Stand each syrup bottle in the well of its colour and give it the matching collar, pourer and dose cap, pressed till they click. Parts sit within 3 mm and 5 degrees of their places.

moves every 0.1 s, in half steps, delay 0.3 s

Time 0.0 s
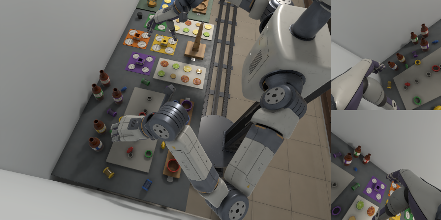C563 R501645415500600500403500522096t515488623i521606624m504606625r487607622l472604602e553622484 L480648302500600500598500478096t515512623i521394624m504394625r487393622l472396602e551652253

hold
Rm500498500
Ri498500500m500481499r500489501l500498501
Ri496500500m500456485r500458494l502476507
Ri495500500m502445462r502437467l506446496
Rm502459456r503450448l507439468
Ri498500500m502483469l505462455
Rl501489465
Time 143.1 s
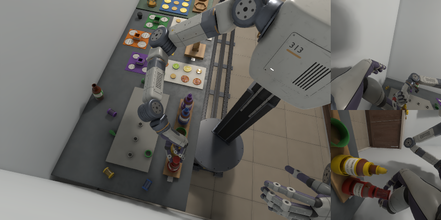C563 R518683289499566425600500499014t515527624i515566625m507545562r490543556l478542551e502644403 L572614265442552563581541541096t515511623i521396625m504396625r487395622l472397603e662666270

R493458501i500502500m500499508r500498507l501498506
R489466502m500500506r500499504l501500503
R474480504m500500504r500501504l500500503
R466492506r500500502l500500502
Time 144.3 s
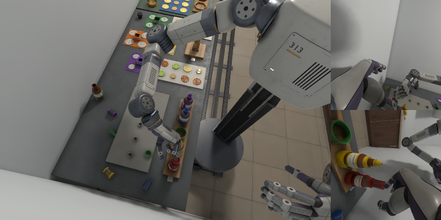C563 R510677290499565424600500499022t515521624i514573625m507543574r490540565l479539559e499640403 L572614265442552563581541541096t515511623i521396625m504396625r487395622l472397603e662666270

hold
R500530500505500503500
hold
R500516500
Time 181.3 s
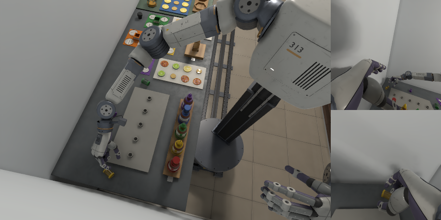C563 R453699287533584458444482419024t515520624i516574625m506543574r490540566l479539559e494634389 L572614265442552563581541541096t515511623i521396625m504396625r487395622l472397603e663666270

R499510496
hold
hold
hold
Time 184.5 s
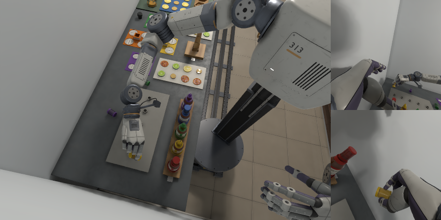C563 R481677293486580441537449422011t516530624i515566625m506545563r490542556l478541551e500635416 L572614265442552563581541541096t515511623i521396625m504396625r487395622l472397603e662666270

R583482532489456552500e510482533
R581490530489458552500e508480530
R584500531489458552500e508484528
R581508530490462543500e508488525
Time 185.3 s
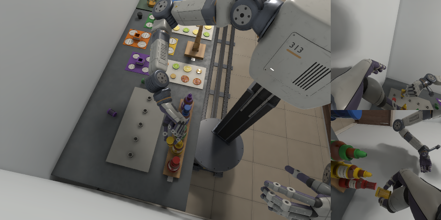C563 R514669305479554418595491470011t516530624i515566625m506545562r490542556l478541551e505630430 L572614265442552563581541541096t515511623i521396625m504396625r487395622l472397603e662666270

R504512502
hold
hold
R501504502490500501500
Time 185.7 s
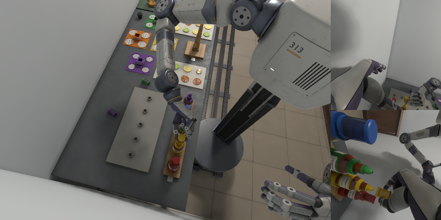C563 R522673308480550415597500477011t516530624i515566625m506545562r490542556l478541551e506630432 L572614265442552563581541541096t515511623i521396625m504396625r487395622l472397603e662666270

R501508502480500501500
R501512502483500502500
R498514501
R500520500
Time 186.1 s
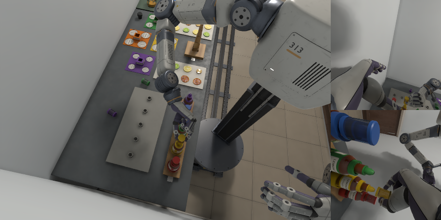C563 R522673308481548414597500478011t516530624i515566625m506545562r490542556l478541551e507631433 L572614265442552563581541541096t515511623i521396625m504396625r487395622l472397603e662666270

R500526500
R500526500
R500522500
R500514500
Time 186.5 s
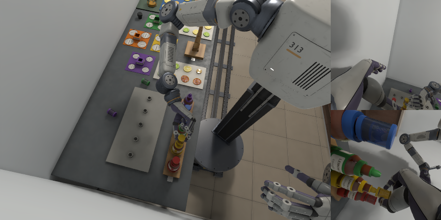C563 R522676309480541411597498478011t516530624i515566625m506545562r490542556l478541551e512636434 L572614265442552563581541541096t515511623i521396625m504396625r487395622l472397603e662666270

hold
hold
hold
R498494501
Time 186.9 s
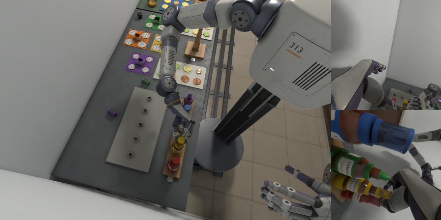C563 R523680308480541411597498478011t514530624i515566625m506545562r490542556l478541551e514639434 L572614265442552563581541541096t515511623i521396625m504396625r487395622l472397603e662666270

R498484501
R500476500e487480503
R500474500e487480503
R500476500e489482502
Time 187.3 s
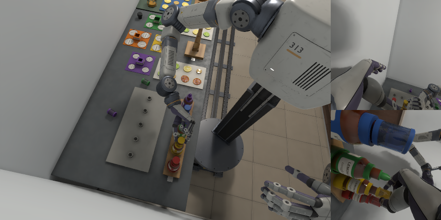C563 R523680309480541411597498478011t514530624i515566625m506545562r490542556l478541551e514639434 L572614265442552563581541541096t515511623i521396625m504396625r487395622l472397603e662666270

R500480500e491486502
R500486500e494492502
Re498496501
hold
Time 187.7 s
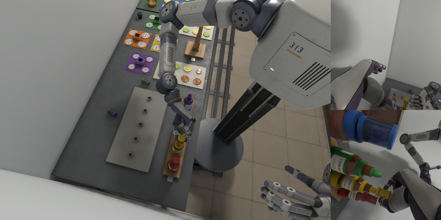C563 R522675309480541411597499478011t516530624i515566625m506545562r490542556l478541551e512635434 L572614265442552563581541541096t515511623i521396625m504396625r487395622l472397603e663666270

hold
hold
R500508500496500501500
R501516502494500500500
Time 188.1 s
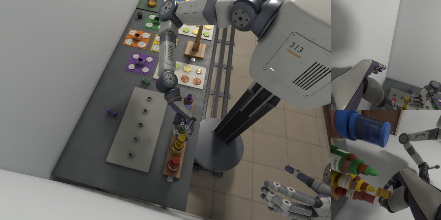C563 R522673309480541411597498478011t516530624i515566625m506545562r490542556l478541551e511634435 L572614265442552563581541541096t515511623i521396625m504396625r487395622l472397603e663666270

R501524502494500500500
R500526500
R500526500500500500500
R500522500
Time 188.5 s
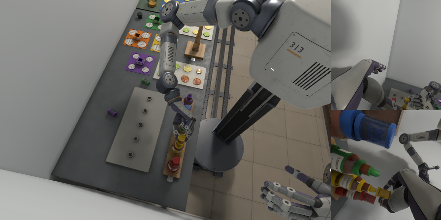C563 R523675309480539410597498478011t516530624i515566625m506545562r490542556l478541551e513636435 L572614265442552563581541541096t515511623i521396625m504396625r487395622l472397603e663666270

R500514500
hold
hold
hold
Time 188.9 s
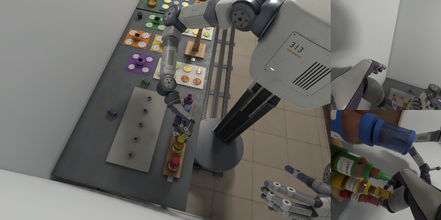C563 R523680309480538410597498478011t515530624i515566625m506545562r490542556l478541551e516640434 L572614265442552563581541541096t515511623i521396625m504396625r487395622l472397603e663666270

R498494501
R500484500
R500478500e484482503
R500474500
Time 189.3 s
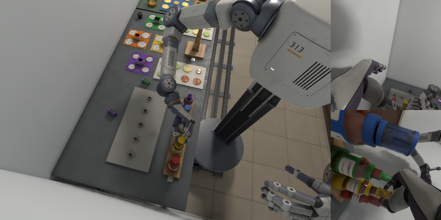C563 R523680309480538410597498478011t514530624i515566625m506545562r490542556l478541551e516641434 L572614265442552563581541541096t515511623i521396625m504396625r487395622l472397603e663666270

R500476500
R500478500
R500486500
hold
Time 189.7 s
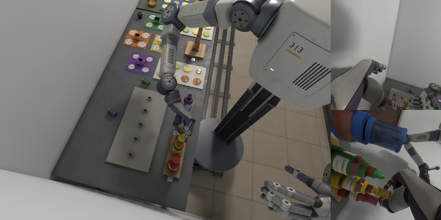C563 R523676309480539410597498478011t516530624i515566625m506545562r490542556l478541551e514638435 L572614265442552563581541541096t515511623i521396625m504396625r487395622l472397603e662666270

hold
hold
R498506501
R497514500499500498500
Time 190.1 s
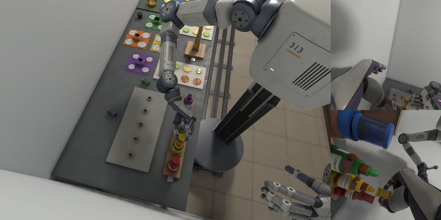C563 R523673309480539410597498478011t516530624i515566625m506545562r490542556l478541551e513636435 L572614265442552563581541541096t515511623i521396625m504396625r487395622l472397603e662666270

R497522500
R500526500
R501526502
R500524500
R500514500
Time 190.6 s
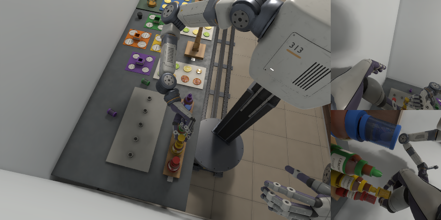C563 R522676309481538410597497478011t516530624i515566625m506545562r490542556l478541551e514638435 L572614265442552563581541541096t515511623i521396625m504396625r487395622l472397603e662666270

hold
hold
R500492500
R500484500
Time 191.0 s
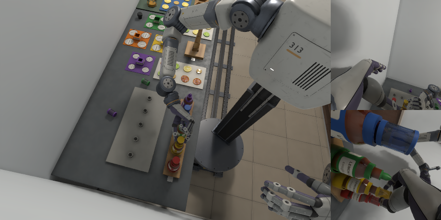C563 R522680309481538410597497478011t515530624i515566625m506545562r490542556l478541551e517641434 L572614265442552563581541541096t515511623i521396625m504396625r487395622l472397603e662666270

R500476500e487480503
R500476500e487480503
R500476500e487482503
R500478500
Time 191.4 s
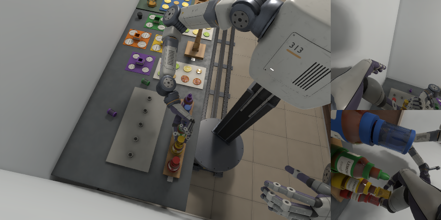C563 R522679309481538410597497478011t515530624i515566625m506545562r490542556l478541551e516640435 L572614265442552563581541541096t515511623i521396625m504396625r487395622l472397603e662666270

R500484500
hold
hold
hold
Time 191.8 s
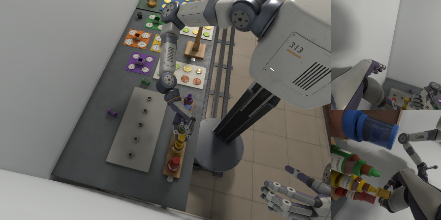C563 R522674309481538410597497478011t516530624i515566625m506545562r490542556l478541551e513636435 L572614265442552563581541541096t515511623i521396625m504396625r487395622l472397603e662666270

R499502498
R497504497
R497508497
R499514498
R500520500
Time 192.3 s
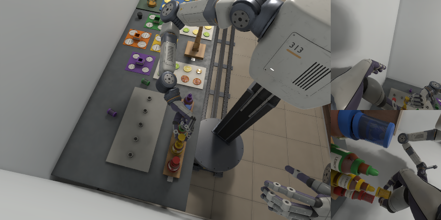C563 R522673309481538410597497478011t516530624i515566625m506545562r490542556l478541551e513636435 L572614265442552563581541541096t515511623i521396625m504396625r487395622l472397603e662666270

R502526499
R500526500
R500524500
R500514500
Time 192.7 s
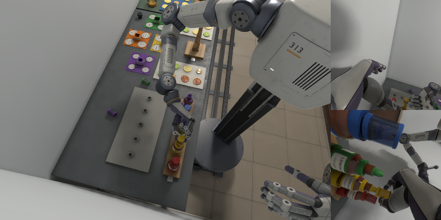C563 R522676308481538410597497478011t516530624i515566625m506545562r490542556l478541551e514638435 L572614265442552563581541541096t515511623i521396625m504396625r487395622l472397603e662666270

hold
hold
hold
R498492501
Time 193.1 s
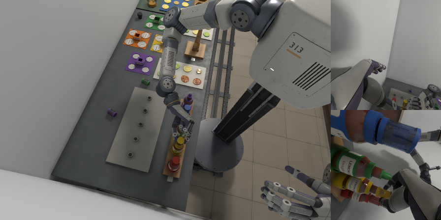C563 R522680308481538410597497478011t514530624i515566625m506545562r490542556l478541551e516641434 L572614265442552563581541541096t515511623i521396625m504396625r487395622l472397603e662666270

R498484501
R500476500
R500476500e487480503
R500474500e487480503
R500478500e489484502
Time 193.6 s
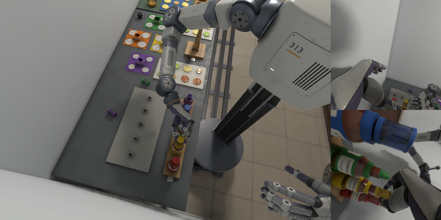C563 R522679308481538410597497478011t515530624i515566625m506545562r490542556l478541551e516640434 L572614265442552563581541541096t515511623i521396625m504396625r487395622l472397603e662666270

R500486500
hold
hold
hold
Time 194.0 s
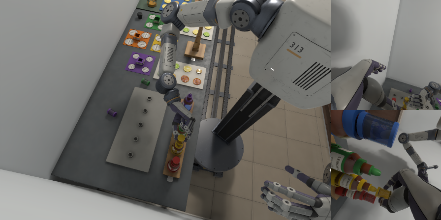C563 R522674308481538410597497478011t516530624i515566625m506545562r490542556l478541551e513637435 L572614265442552563581541541096t515511623i521396625m504396625r487395622l472397603e663666270

R504502499
R507504499501500502500
R506506500
R500512500
R500520500
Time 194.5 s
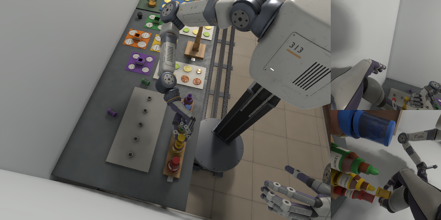C563 R522673308481538410597497478011t516530624i515566625m506545562r490542556l478541551e513636435 L572614265442552563581541541096t515511623i521396625m504396625r487395622l472397603e662666270

R500526500
R501528502
R500524500
R500514500
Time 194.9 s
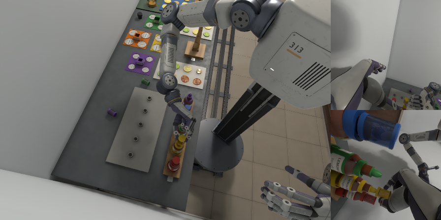C563 R523676308480539410597498478011t516530624i515566625m506545562r490542556l478541551e514638435 L572614265442552563581541541096t515511623i521396625m504396625r487395622l472397603e662666270

hold
hold
hold
R500494500
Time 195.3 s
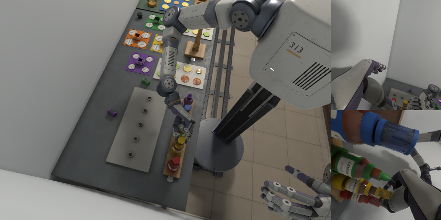C563 R523680308480538410597498478011t515530624i515566625m506545562r490542556l478541551e516641434 L572614265442552563581541541096t515511623i521396625m504396625r487395622l472397603e662666270

R500484500
R500476500
R500474500e484480503
R500476500
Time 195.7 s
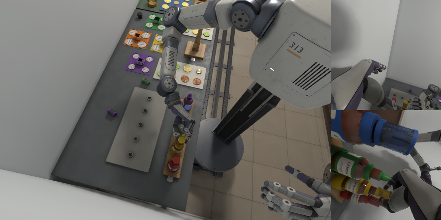C563 R523679308480539410597498478011t515530624i515566625m506545562r490542556l478541551e516640434 L572614265442552563581541541096t515511623i521396625m504396625r487395622l472397603e662666270

R500478500
R500486500
hold
hold
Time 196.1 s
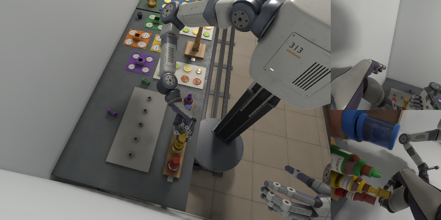C563 R523675308480539410597498478011t516530624i515566625m506545562r490542556l478541551e513637435 L572614265442552563581541541096t515511623i521396625m504396625r487395622l472397603e662666270

hold
R498500501503500500500
R495502504507500499500
R497506503506500500500
R498512501
